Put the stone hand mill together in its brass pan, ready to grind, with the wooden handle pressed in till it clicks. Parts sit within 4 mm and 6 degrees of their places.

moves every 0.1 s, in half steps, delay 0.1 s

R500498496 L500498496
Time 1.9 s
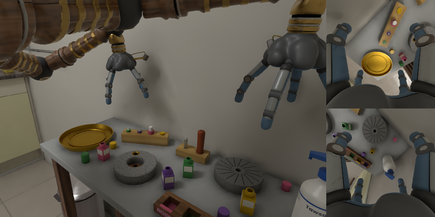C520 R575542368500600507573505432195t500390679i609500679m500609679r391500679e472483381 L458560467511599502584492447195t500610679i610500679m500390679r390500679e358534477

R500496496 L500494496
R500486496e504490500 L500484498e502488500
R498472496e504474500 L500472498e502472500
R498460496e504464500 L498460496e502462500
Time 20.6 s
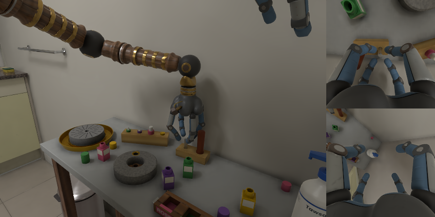C520 R564487346543587526569487429120t500430679i570500679m500570679r430500679e448440384 L523597431500600500403500477037t500528679i528500679m500472679r471500679e426507462

L500512496500500500500t500495500i495500500m500506500r505500500
Lt500495500i495500500m500506500r505500500
Lt500495500i495500500m500506500r505500500
Lt500495500i494500500m500506500r505500500
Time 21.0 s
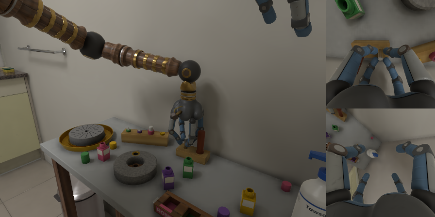C520 R564487345543587526569487429120t500430679i570500679m500570679r430500679e448440384 L523600431500600500403500477024t500522679i522500679m500479679r477500679e426508461

Lt500495500i494500500m500506500r505500500
Lt500495500i494500500m500506500r505500500
Lt500495500i494500499m500507499r506500499
Lt500497500i494500499m500504499r506500499
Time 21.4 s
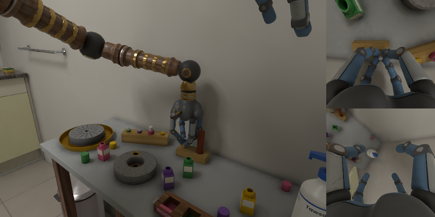C520 R564487345543587526569487429120t500430679i570500679m500570679r430500679e448440384 L523600431500600500403500477012t500516679i516500680m500485680r483500679e426508461

Lt500501500i499500499m500501499r505500500
Lt500494496i491500495m500510494r507500496
L498496498t500485491i478500486m500523486r519500487
L498480498t500478486i469500478m500532478r528500479
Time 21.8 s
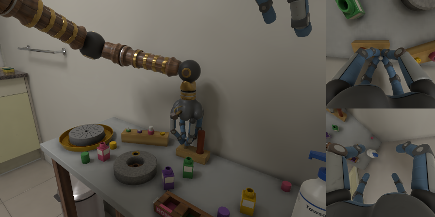C520 R564487345543587526569487429120t500430679i570500679m500570679r430500679e448440384 L523600431500600500403500477009t500515679i514500679m500486679r486500679e426508462

L498460498t500483490i475500484m500526484r523500485
L494442497503500494500
L486434499506500485500t500482489i474499483m500527482r523500484e469476529
L470438505510500477500t500480487i471499480m500530479r527500481
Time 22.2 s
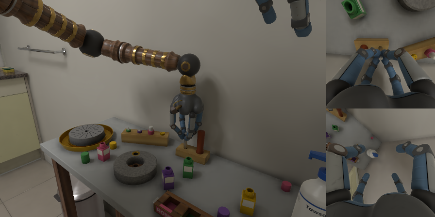C520 R565487345543587526569487429120t500430679i570500679m500570679r430500679e448440384 L522591431504600502403504477008t500514678i514500679m500487679r487500678e421504466

L455450509513500470500t500478486i468499477m500533476r530500479
L441462512517500466500t500477485i466499476m500534475r531500477
L431474513517500468500
L419480517517500470500e382508521
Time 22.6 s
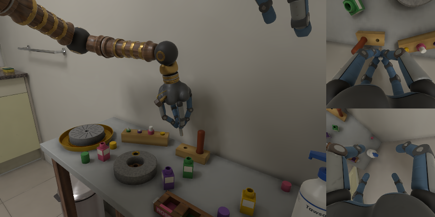C520 R564487346543587526569487429120t500430679i570500679m500570679r430500679e448440384 L511580434529595514407532479007t500514678i513500679m500487679r487500678e398505473

L408486520519498472500e373508513
L400490521518498480500e374508505
L396494521517498486500e381502499
L394498525515498492500e391488497
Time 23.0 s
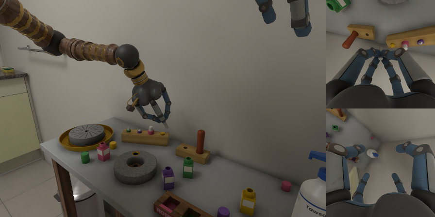C520 R564487345543587526569487429120t500430679i570500679m500570679r430500679e448440383 L493577439544586525414548483007t500514678i513500679m500487679r487500678e370506475

L394500527514496501500e401480496
L396500527511496505500e411468497
L398500527507496509500
L396500527502496518500
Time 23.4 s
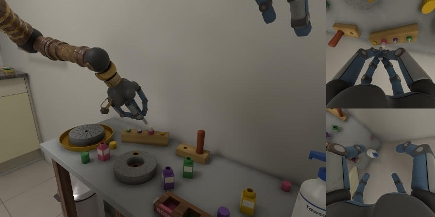C520 R564487345543587526569487429120t500430679i570500679m500570679r430500679e449440383 L469578446544583534415550486007t500514678i513500679m500487679r487500678e348500474

L396498527497496524500
L400498529489498529500
L401498531483498532500e459410508
L403498530479498532500e460408506
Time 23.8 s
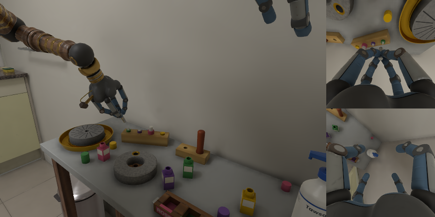C520 R564487345543587526569487429120t500430679i570500679m500570679r430500679e449440383 L446578452528591530408534482007t500514678i513500679m500487679r487500678e335485475

L403500530477498531500e462412500
L401504531475498527500e457416492
L401510531472500523500
L407522530472500519500
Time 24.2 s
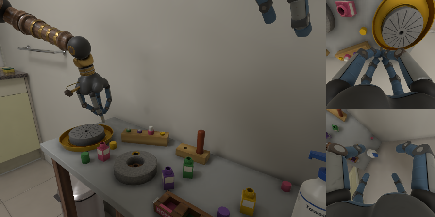C520 R564487346543587526569487429120t500430679i570500679m500570679r430500679e449440384 L424579459508599514403511478007t500514678i513500679m500487679r487500678e324467472

L420530527475500515500
L450534517485500508500
L479532506
L494518501
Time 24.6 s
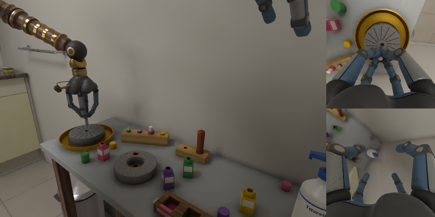C520 R564487346543587526569487429120t500430679i570500679m500570679r430500679e449440383 L409587463500600499403500477007t500514678i513500679m500487679r487500678e318465469

hold
L500498496
hold
hold
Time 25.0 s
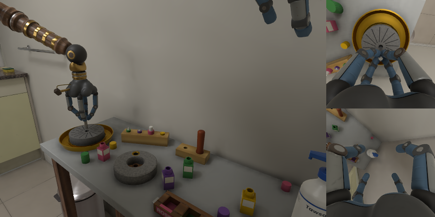C520 R565487345543587526569487429120t500430679i570500679m500570679r430500679e449440383 L409588463500600499403499477007t500514678i513500679m500487679r487500678e318466469

hold
hold
L502498496
hold
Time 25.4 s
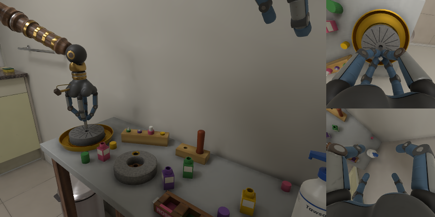C520 R564487346543587526569487429120t500430679i570500679m500570679r430500679e449440383 L409588463500600499403499477007t500514678i513500679m500487679r487500678e319466469

hold
hold
L500506498
L500516498
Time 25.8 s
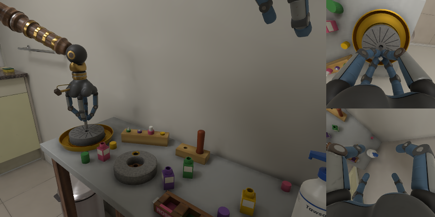C520 R564487345543587526569487429120t500430679i570500679m500570679r430500679e449440383 L409589463500600499403499477007t500514678i513500679m500487679r487500678e319467469

L500522498
L500522498
L500524498500500498500
L500528498
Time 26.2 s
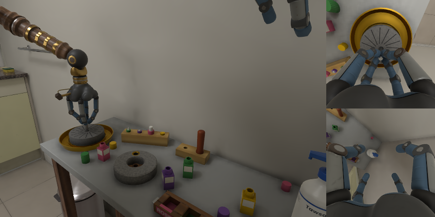C520 R564487346543587526569487429120t500430679i570500679m500570679r430500679e449440383 L409595463500600499403500477007t500514678i513500679m500487679r487500678e319471469

L498524496
L500514496i466499475m501534475r531501477
L500506498
hold
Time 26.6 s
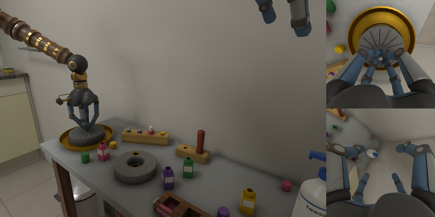C520 R564487345543587526569487429120t500430679i570500679m500570679r430500679e449440384 L409598463500600499403500477007t500514678i513500679m500487679r487500678e319474469

hold
L500500498t500488493i482499489m501518489r517501490
L500498498t500499500i499500500m500501500r501500500
Lt500501500i501500500m500499500r499500500
Lt500501500i501500500m500499500r499500500
Lt500502499i501500499m500499499r498500499
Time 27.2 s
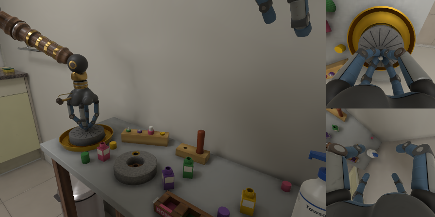C520 R564487346543587526569487429120t500430679i570500679m500570679r430500679e449440384 L409598464500600499403500477012t500516679i516500679m500485680r484500678e319474469

L500496496t500502499i502500499m500498499r498500499
L500480496t500509499i509500499m500489499r491500499e505480506
L502462496t500503500i504500500m500495500r496500500e505472506
L511444487t500507500i507500500m500492500r492500501e505468506
L523436473t500509501i510500501m500490501r490500502e513468511
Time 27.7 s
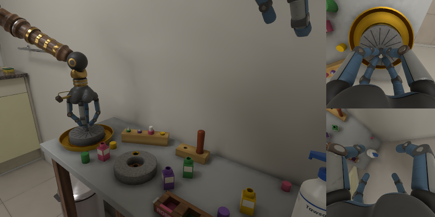C520 R564487346543587526569487429120t500430679i570500679m500570679r430500679e449440383 L409593463500600499403500477024t500522678i521500678m500478679r479500678e319469470

L545448453t500515501i515500500m500486500r485500501
L566466437500500502500t500517500i518500500m500483500r482500500
L575480430t500518500i519500500m500482500r481500500
L575490430t500518500i519500500m500481500r481500500
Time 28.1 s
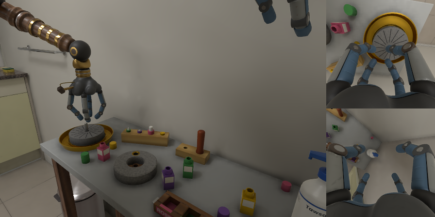C520 R564487345543587526569487429120t500430679i570500679m500570679r430500679e449440383 L420583453500600499403500477057t500539679i537500678m500463679r462500679e331470475

L575496428t500518500i519500500m500481500r481500500e588542529
L575498426t500517500i519500500m500481500r481500500e595542526
L575498428t500517500i519500500m500481500r481500500e601542522
L573498428t500517500i518500500m500481500r481500500e602542515
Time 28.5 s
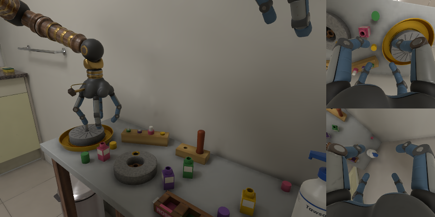C520 R564487346543587526569487429120t500430679i570500679m500570679r430500679e449440384 L437582438499600499403499477102t500562679i560500679m500440679r440500679e352479481

L573498428t500518500i518500500m500481500r481500500e605544507
L575500428502500498500t500518500i518500500m500481500r482500500e607540503
L575504428t500518500i519500500m500482500r482500500
L575508428t500515500i517500500m500483500r484500500
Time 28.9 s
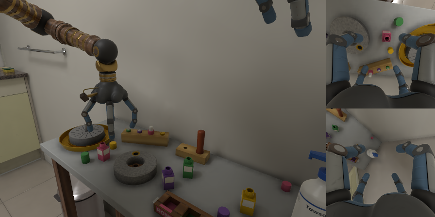C520 R564487345543587526569487429120t500430679i570500679m500570679r430500679e449440383 L454583422500600500403500477148t500585679i582500679m500417679r417500679e376488482

L571516430500500500500t500510500
L567526433
L558542444e582540473
L544552455t500499500
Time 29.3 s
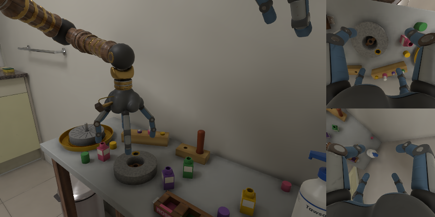C520 R564487345543587526569487429120t500430679i570500679m500570679r430500679e448440384 L471589407499600500403499477174t500597679i596500679m500404679r404500679e398498476

L523548473t500499500
L507536489
L500518498
hold
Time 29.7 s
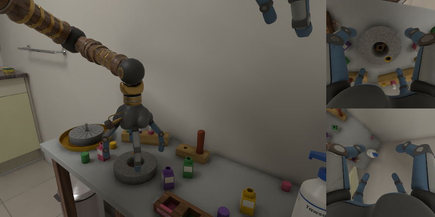C520 R564487345543587526569487429120t500430679i570500679m500570679r430500679e448440384 L474597403499600500403499477173t500596679i596500679m500404679r404500679e402504473

hold
hold
L502512498
L502528498
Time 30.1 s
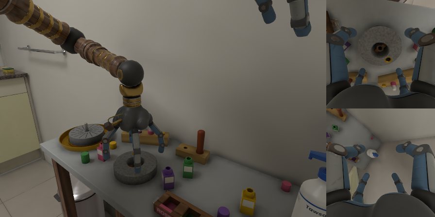C520 R564487345543587526569487429120t500430679i570500679m500570679r430500679e448440384 L474598404500600500403500477173t500596679i596500679m500404679r404500679e401504473

L500540498
L500544498t500498500i497500500m500502500r502500500
L500538496t500492500i492500500m500507500r507500500e503516492
L500530498t500489500i488500500m500511500r511500500e503510494
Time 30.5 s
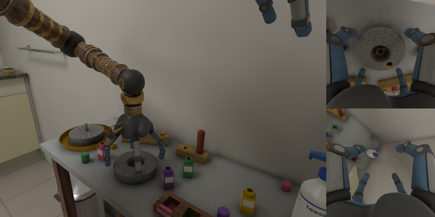C520 R564487346543587526569487429120t500430679i570500679m500570679r430500679e448440384 L474608404499600500403499477168t500594679i593500679m500406679r406500679e401509471

L500516498t500490500i488500500m500511500r511500500e502506496
Lt500494500i489500500m500511500r511500500
Lt500502501i493500501m500505501r505500501
Lt500492501i478500500m500520500r520500500
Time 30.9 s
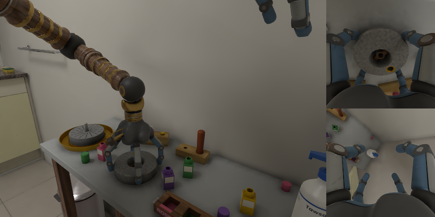C520 R564487345543587526569487429120t500430679i570500679m500570679r430500679e448440384 L475610404500600500403500477154t500588679i586500679m500414679r414500679e401509471

Lt500480500i464500498m500534498r535500498
Lt500476500i460499497m500538497r540499497
Li460499497
hold
L500496496
L500480496
L500460496
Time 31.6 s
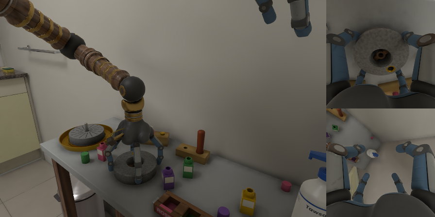C520 R564487346543587526569487429120t500430679i570500679m500570679r430500679e448440384 L474609404499600500403499477150t500586680i585501679m500416679r415501679e401509471

L500428496502498498500
L496396498e500452522
L481390512e485442528
L465404528e461442530
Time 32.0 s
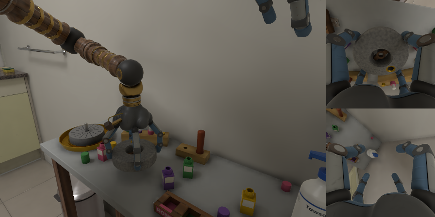C520 R565487345543587526569487429120t500430679i570500679m500570679r430500679e448440384 L472589406501600501403501476150t500586680i585501679m500416679r415501679e399501475

L447434546e431448531
L430460560e406452528
L423480567i460500496r539500496e394458521
L421490569e393458513
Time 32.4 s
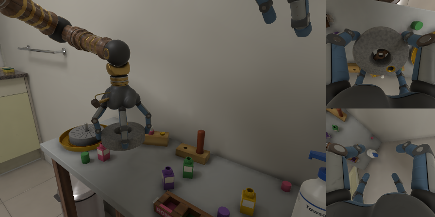C520 R564487346543587526569487429120t500430679i570500679m500570679r430500679e448440383 L459582418501600500403501476150t500586680i585501679m500416679r415501679e379491481

L421494567e392460505
L421494567500500502500e393456499
L423492567e399454493
L423492567e400450488
